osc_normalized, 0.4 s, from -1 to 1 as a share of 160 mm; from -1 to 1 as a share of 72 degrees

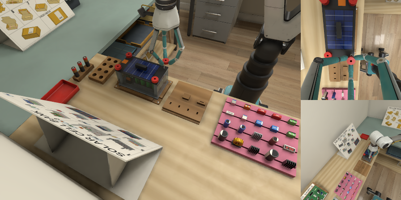R 392 -359 957, -1 0 -100, -87 50 0, 20, tips 0 -16 199, 15 9 199, -14 8 199. Base. Camera 872 -143 1409, -52 -32 -79, -45 89 -7

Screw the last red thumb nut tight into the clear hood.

[-0.002, -0.022, -0.092, 0.000, 0.000, 0.000, 0.94, 0.000, 0.000, 0.000, 0.000, 0.000, 0.000, 0.000, 0.000, 0.000, 0.000, 0.000, 0.000]
